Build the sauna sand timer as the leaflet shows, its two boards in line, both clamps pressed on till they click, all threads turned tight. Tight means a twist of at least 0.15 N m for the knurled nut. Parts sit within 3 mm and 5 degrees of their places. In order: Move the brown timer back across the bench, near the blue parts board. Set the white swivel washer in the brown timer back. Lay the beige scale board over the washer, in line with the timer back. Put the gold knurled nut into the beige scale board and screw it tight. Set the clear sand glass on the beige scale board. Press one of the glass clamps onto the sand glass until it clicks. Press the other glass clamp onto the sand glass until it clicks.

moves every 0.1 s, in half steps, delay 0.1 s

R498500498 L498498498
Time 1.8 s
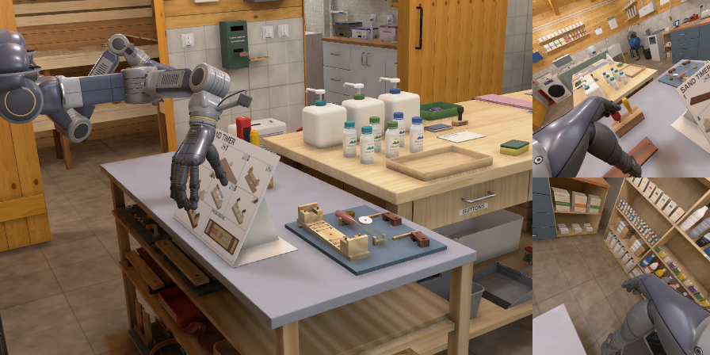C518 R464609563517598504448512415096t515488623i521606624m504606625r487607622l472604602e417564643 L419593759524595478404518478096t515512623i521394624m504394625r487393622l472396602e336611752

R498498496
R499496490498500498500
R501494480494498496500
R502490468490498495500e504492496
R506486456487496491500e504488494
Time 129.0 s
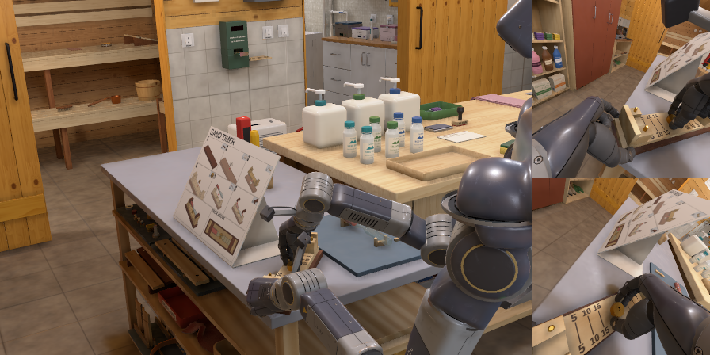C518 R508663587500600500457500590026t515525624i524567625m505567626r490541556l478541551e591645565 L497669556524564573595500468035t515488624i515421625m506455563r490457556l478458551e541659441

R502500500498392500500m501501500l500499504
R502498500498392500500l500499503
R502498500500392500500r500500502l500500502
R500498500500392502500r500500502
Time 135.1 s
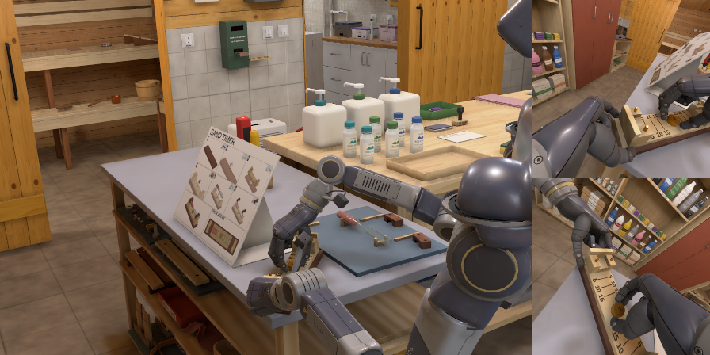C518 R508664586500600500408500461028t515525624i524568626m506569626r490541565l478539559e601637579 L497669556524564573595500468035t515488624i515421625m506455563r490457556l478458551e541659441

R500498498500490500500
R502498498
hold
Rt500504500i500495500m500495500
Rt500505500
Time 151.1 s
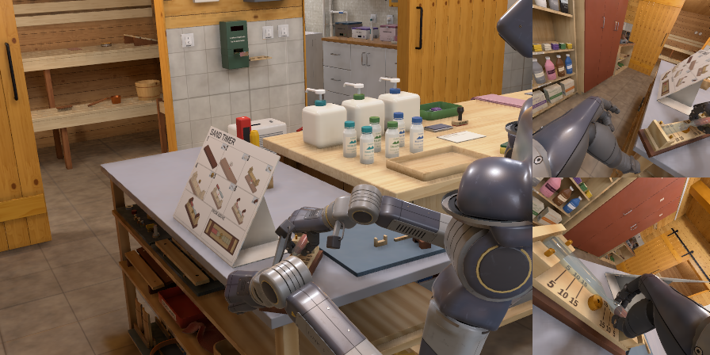C518 R511659596482588545411466530016t514529624i523559626m506561625r490543556l478542551e616652565 L489652531524564573595500468064t515507624i515400625m506457574r490460566l478461559e545660432

R502498498t500499500i500501500m500501500
R502496498t500498500i499502500m500502500
Rt500497500i499504500m500504500
Rt500496500i500504500m500504500
Rt500489500i500514500m500512500r500498504l500499504
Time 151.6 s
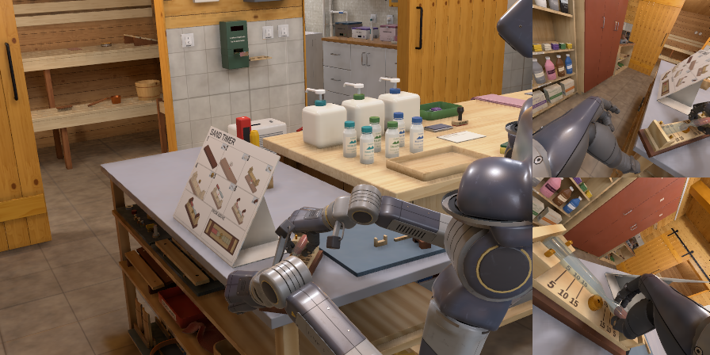C518 R511659596482588545411466530021t514526624i523562626m506563625r490543556l478542551e616652565 L489652530524564573595500468064t515507624i515400625m506457574r490460566l478461559e545660432

Rt501492500r500499503l500499503
Rt501496500i500509500r500498507l501498506
Rr500499504l500500503
Rr500500504l500500503
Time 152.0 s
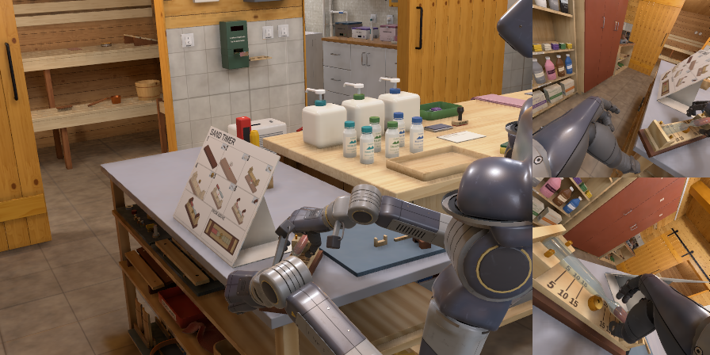C518 R511659596482588545411466530042t515518624i523575626m506575625r490542560l478540554e616652565 L489652530524564573595500468064t515507624i515400625m506457574r490460566l478461559e545660432

Rr500500502l500500502
R502496498r500500502
R502480498500502502500r500500502e497492512
R502460500500502506500r500500502l501500501e495490516
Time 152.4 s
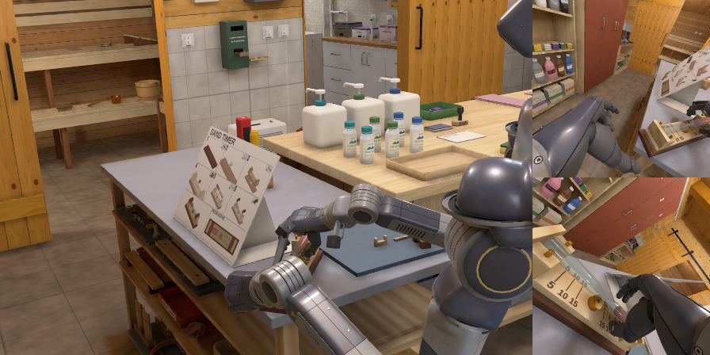C518 R511658596482588545411466530041t515519624i523575626m506575625r490541564l478540558e616652565 L489652530524564573595500468064t515507624i515400625m506457574r490460566l478461559e545660432

R504438506503508516500r500499501e495494510
R509420512503512526500r500499501
R515412525502514532500l500499501
R522414543502514534500
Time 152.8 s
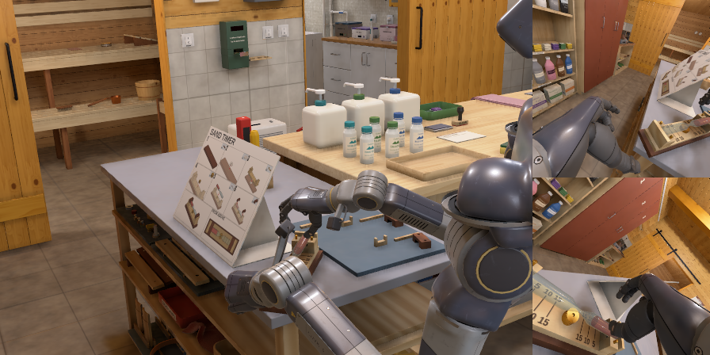C518 R512643599472583548419453535041t515519624i523575626m506575625r490540566l479540559e615651567 L489652530524564573595500468064t515507624i515400625m506457574r490460566l478461559e544660432

R529426556502512534500
R538440570500512536500
R546454580500510536500e537510484
R555468583500508536500e543512480
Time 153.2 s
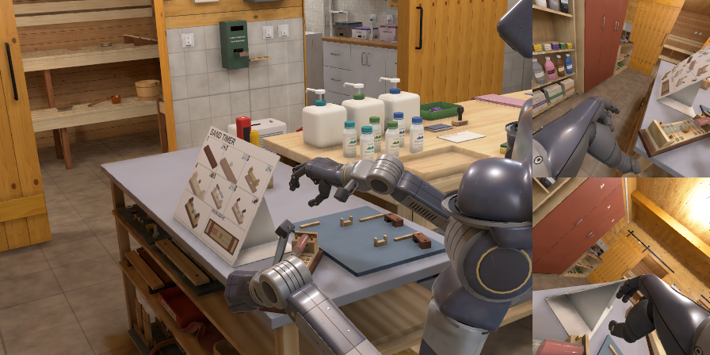C518 R518628613456574551438434542041t515519624i523575626m506575625r490540566l478539560e619652565 L489652530524564573595500468064t515507624i515400625m506457574r490460566l478461559e544660432

R563482583498506536500e545514474
R569492582496504534500e545510478
R575500582492504529500e552496493
R578506578485502521500e561480513
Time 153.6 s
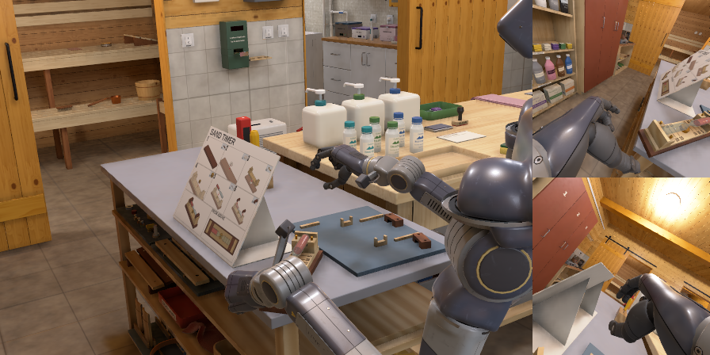C518 R531624631440562551459422546041t515519624i523575626m506575625r490540566l478539560e629655560 L489652530524564573595500468064t515507624i515400625m506457574r490460566l478461559e544660432

R580512572475498511500
R580518566468498504500
R577520558464498498500
R571522548462498494500
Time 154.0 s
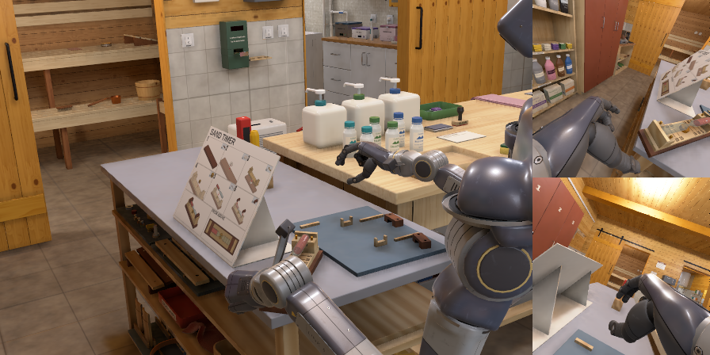C518 R549628647436566538464430561041t515519624i523575626m506575625r490540566l478539560e644647566 L489652531524564573595500468064t515507624i515400625m506457574r490460566l478461559e545660432

R568526542464498492500
R566530538464498492500
R566534534464500492500e525458523
R564540529464502492500e517464521
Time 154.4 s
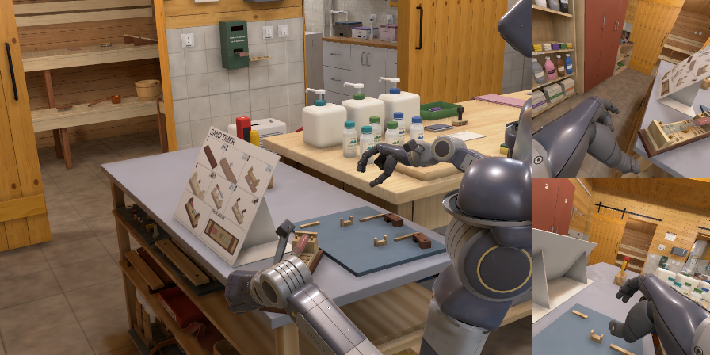C518 R564635657439578517460452578041t515519624i523575626m506575625r490540566l478539560e655636573 L489652531524564573595500468064t515507624i515400625m506457574r490460566l478461559e545660432

R559546525463502490500
R553550521465502490500
R545554516467504490500
R535556510469506490500
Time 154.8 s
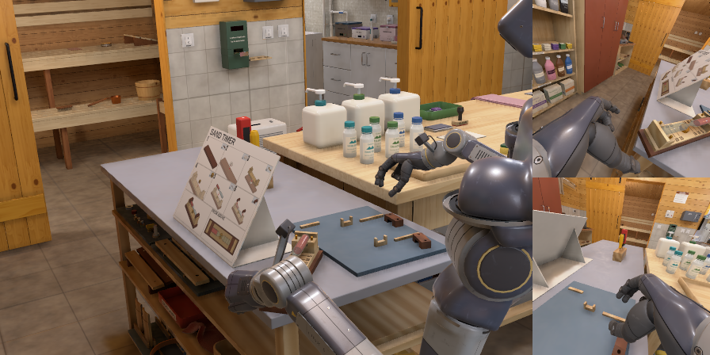C518 R577646662445584495459478589041t515519624i523575626m506575625r490540566l478539560e657629577 L489652531524564573595500468064t515507624i515400625m506457574r490460566l478461559e544660432

R522548505475504491500
R512538501482504493500
R506528500488504495500e493490512
R502522500492502496500e495490510
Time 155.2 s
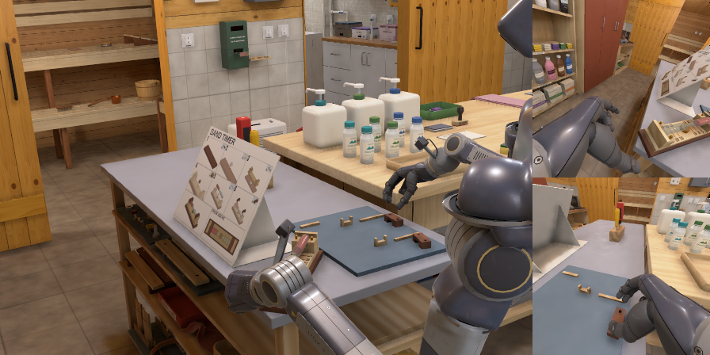C518 R581657662450585482461497592041t515519624i523575626m506575625r490540566l478539560e655627580 L489652531524564573595500468064t515507624i515400625m506457574r490460566l478461559e544660432

R502518500496500498500
R500514498
R500508496
hold
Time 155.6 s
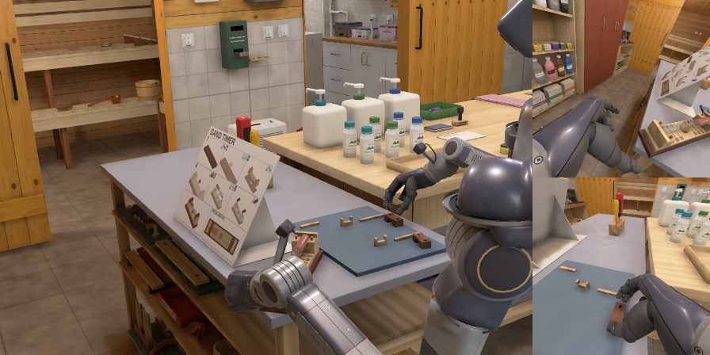C518 R582661663451585480462500592041t515519624i523575626m506575625r490540566l478539560e654626581 L489652531524564573595500468064t515507624i515400625m506457574r490460566l478461559e545660432

hold
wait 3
Rt500497501i500504501m499495498
Rt499488501i497514501m499483488
Rt500477501i495524500m499470468
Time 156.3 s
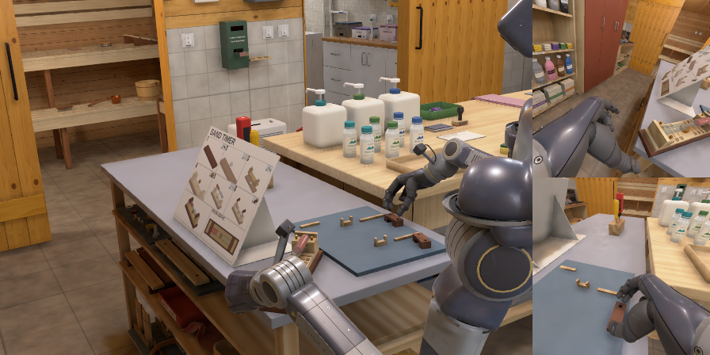C518 R582661663451585480462500592043t515517625i523578626m506572624r490540566l478539560e654627580 L489652531524564573595500468064t515507624i515400625m506457574r490460566l478461559e545660432

Rt500474498i493525497m500475458
Rt500481497i494516496m501487464
Rm501498484
Rt500496499m501499494
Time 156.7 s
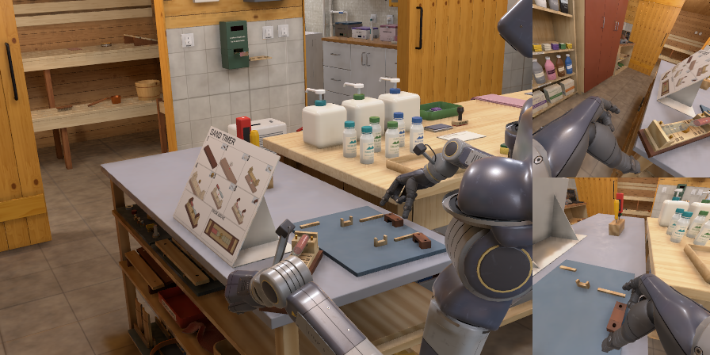C518 R582661663451585480462500592068t515490624i516603625m506544579r490540566l478539560e654627580 L489652531524564573595500468064t515507624i515400625m506457574r490460566l478461559e545660432

Rm500500496
hold
Rt500504501i500497500m500500498
R502504498t500512501i500489500
